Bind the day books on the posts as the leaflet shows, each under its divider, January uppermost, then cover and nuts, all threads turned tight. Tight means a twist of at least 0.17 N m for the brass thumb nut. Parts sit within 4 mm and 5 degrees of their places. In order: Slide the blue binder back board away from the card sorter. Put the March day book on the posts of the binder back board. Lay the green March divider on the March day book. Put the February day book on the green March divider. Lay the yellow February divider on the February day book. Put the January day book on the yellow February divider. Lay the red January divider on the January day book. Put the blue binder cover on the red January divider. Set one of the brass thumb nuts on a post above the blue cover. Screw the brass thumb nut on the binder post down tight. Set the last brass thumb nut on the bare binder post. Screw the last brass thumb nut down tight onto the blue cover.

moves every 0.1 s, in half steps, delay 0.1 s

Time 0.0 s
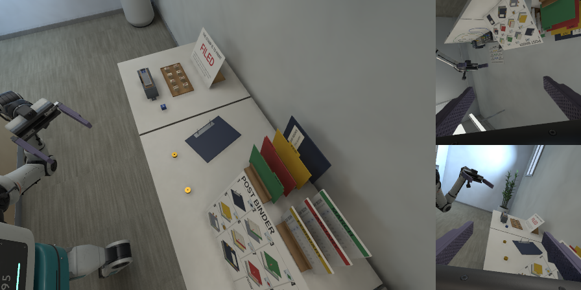C559 R473636232470507595593479531128e440678143 L396631334586507449551500586128e322697348

hold
R500496500 L500496500
R500486500e500486500 L500486500e500486500
R500474500e500472500 L500474500e500472497
R500462500e500462500 L500462500e501462499
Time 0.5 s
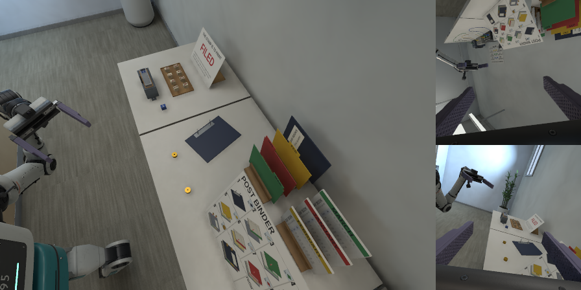C559 R473633232470507595593480531128e441677143 L396628334586507449551501586128e322696348

R500454500e503456500 L500452500e500454506
R500450500e504454502 L500448500e500450508
R500454500e501456501 L500454500e500456503
R500456500e500456500 L500458500e500458500
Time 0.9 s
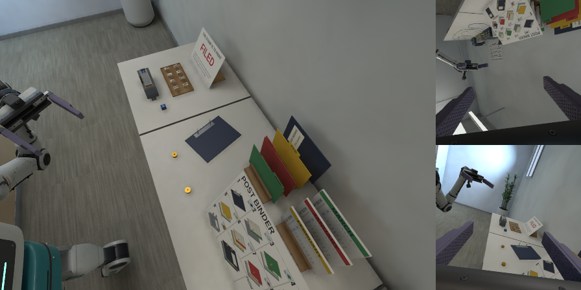C559 R473623232470507595593480531128e441667143 L396618333586507449551500586128e322686349

R500458500e500458500 L500458500e500458500
R500458500e500458500 L500458500e500460500
R500460500e500460500 L500460500e500460500
R500462500e500460500 L500462500e500462497
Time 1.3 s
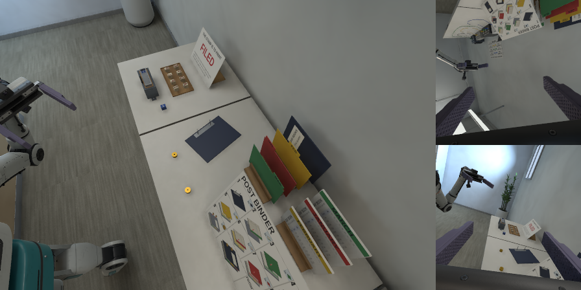C559 R473614232470507595593480531128e441658143 L396609333586507449551500586128e322676349

R500460500e500460500 L500460500e500460497
R500458500e500458500 L500458500e500458500
R500460500e500460500 L500460500e500460500
R500462500e500460500 L500462500e500462497
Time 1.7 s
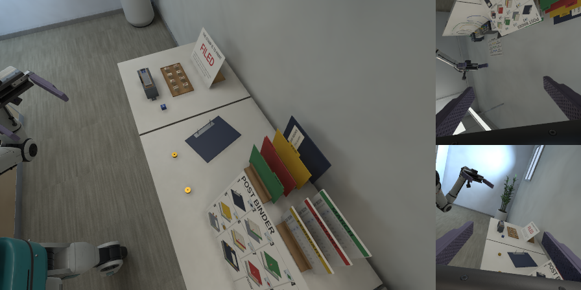C559 R473605232470507595593480531128e441649143 L396600333586507449551500586128e322667349

R500468500e496464498 L500470500e500468492
R500480500e496474498 L500480500e499478490
hold
hold
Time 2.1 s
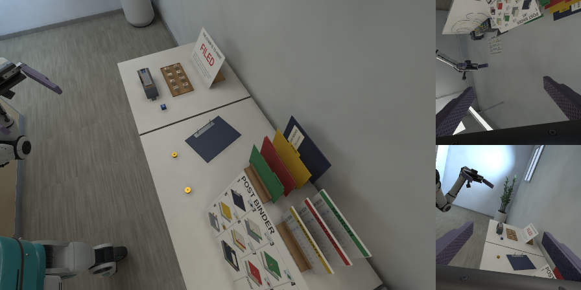C559 R473599232470507595593479531128e440641143 L396594333586507449551500586128e322660348

hold
hold
hold
B502500500
B510500502
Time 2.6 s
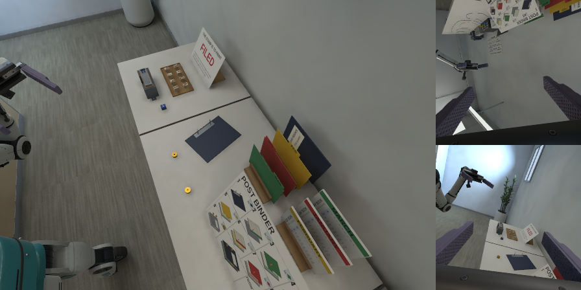C559 R473599232470507595593479531128e440641143 L396594333586507449551500586128e322660347

B524500505
B539500508
B550500509
B556501510
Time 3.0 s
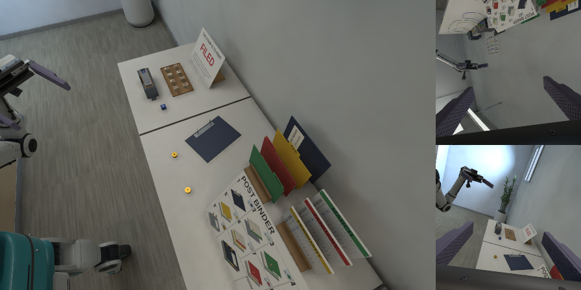C559 R482599237469507595593479532128e450641147 L403594337587507451549500587128e329660350

B558501511
B555501511
B547500509
B535500507
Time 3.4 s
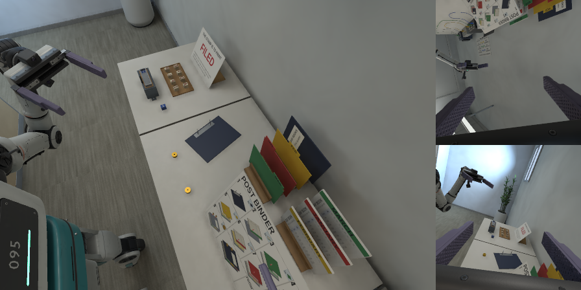C559 R505599251466507594591480535128e476641159 L423594348588507453547501588128e348660359

B521500505
B509500504
B508500512
B518501529
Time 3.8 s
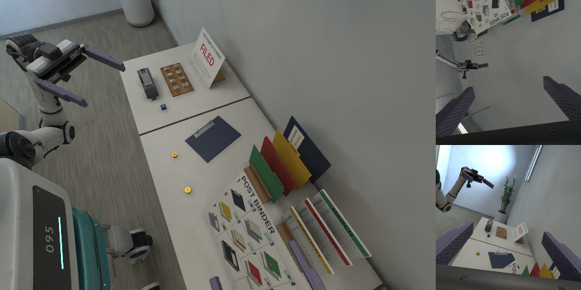C559 R516599257464507593591480537128e488641166 L432594353589507455545501589128e357660362

R504502505 L502502503 B531502546
L505504506 B540502557
B544502562
R498498501 B542502559
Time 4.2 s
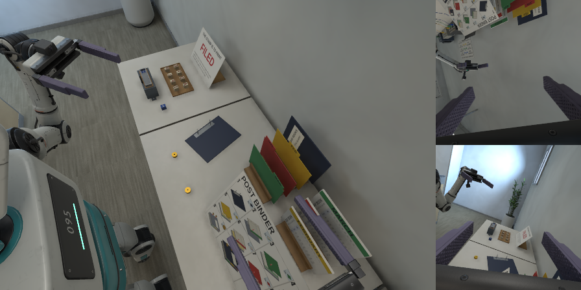C559 R524599278453507588586480547128e508641184 L428594363594507466534500594128e353660363

R498498501 B535501550
B524501536
R498498495 B511501518
hold
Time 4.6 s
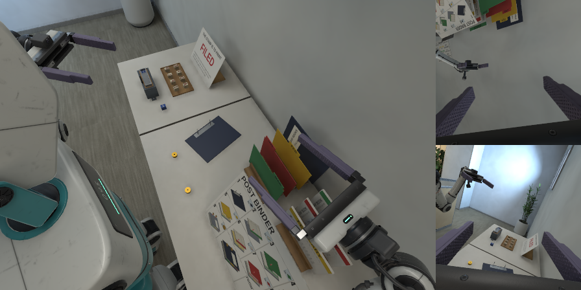C559 R532599306440507579577480560128e531641210 L425594375598507481519501598128e350660363

R498498494 L498498496
hold
hold
hold
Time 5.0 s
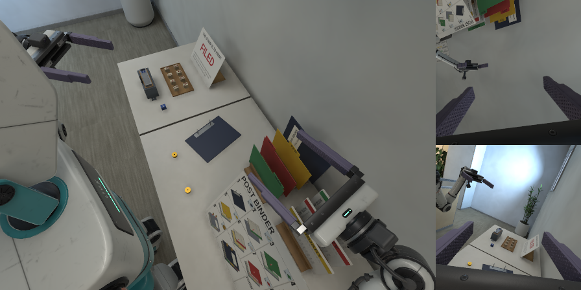C559 R531599306439507579577479561128e531641211 L424594375598507482518500598128e350660363

L500500500
hold
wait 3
E488499
E461498
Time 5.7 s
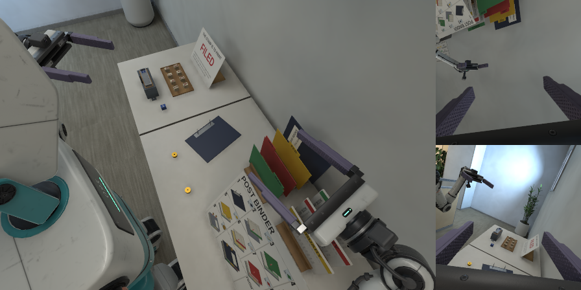C559 R531599306439507579577480561128e531641211 L424594375598507482518500598128e350660363

E430496
E408495
E406494
E426495
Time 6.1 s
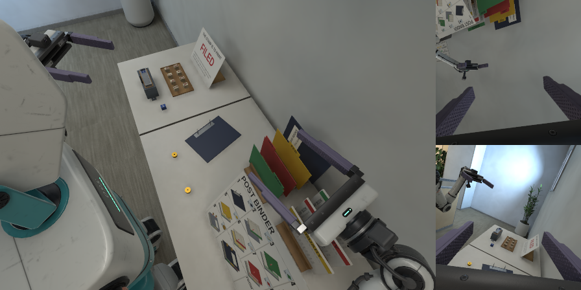C559 R531599306439507579577480561128e531641211 L424594375598507482518500598128e350660363

hold
hold
hold
hold
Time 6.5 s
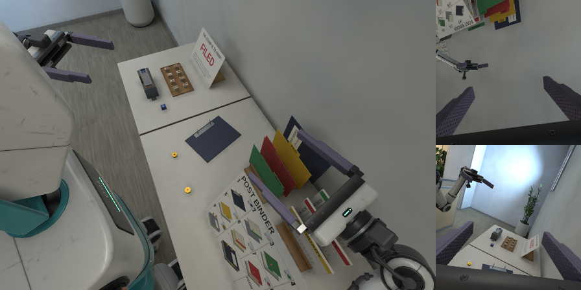C559 R531599306439507579577479561128e531641211 L424594375598507482518500598128e350660363

hold
hold
hold
L519526505505508507497
L540552512510514513492
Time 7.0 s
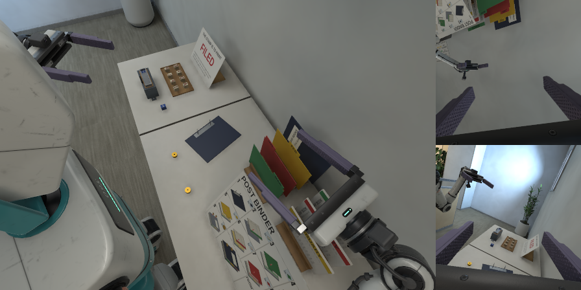C559 R531599306439507579577479561128e531641211 L424595375598508481519500598128e350660363

L549570516513518516500
L552582519515520520489
L552588519516518521500
L550590520518516522497
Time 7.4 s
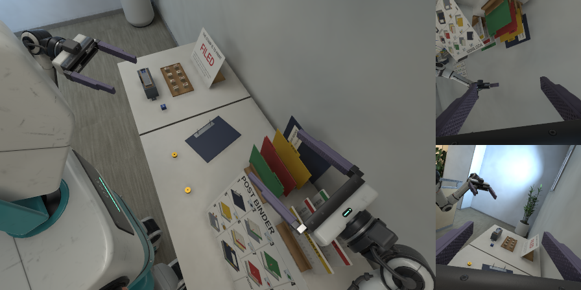C559 R531599306439507579577479561128e531641211 L435611379592523469534494594117e350659365

L548592521519516524500
L548592521519514524497
L548592524519514524500
L547592525518512525497
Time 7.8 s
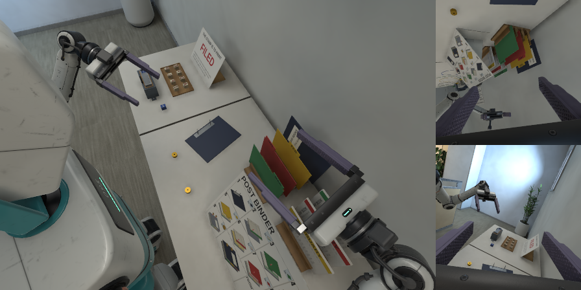C559 R531599306439507579577479561128e531641211 L446631383582542462547488588111e351654370

L545590527518510525500
L544590528520510526497
L546590529520510526500e541478536
L546590529520508526500e556490530
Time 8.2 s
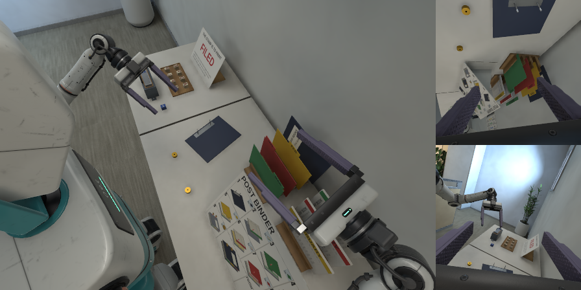C559 R531599306439507579577479561128e531641211 L456651389568563462558487581105e354647378

L546588529520508526500e567498526
L546588532520508526500e575502522
L547588534520506529500
L547586534520506529500
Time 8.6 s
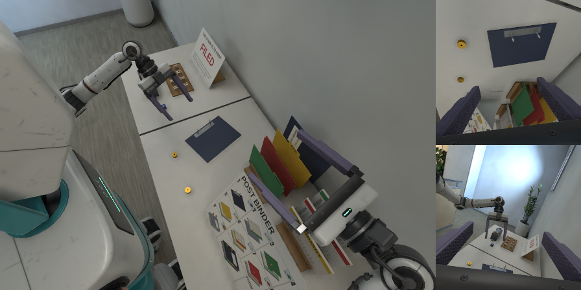C559 R531599306439507579577480561128e531641211 L466671395550580467566489574105e369646384

L547584534520506529500
L547584534520506529500
L546584532520504529500
L544582531520502526500
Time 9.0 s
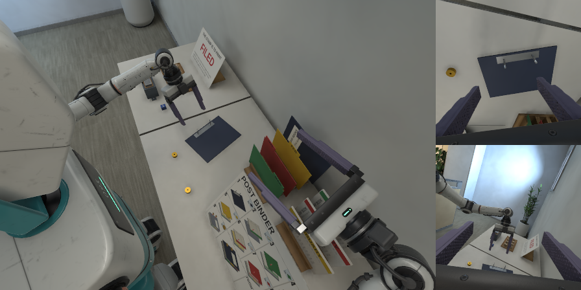C559 R531599306439507579577480561128e531641211 L475690402529593476572496569105e388646386

L538576523515502520500
L530564514510502513500
L518538507506500508500
hold
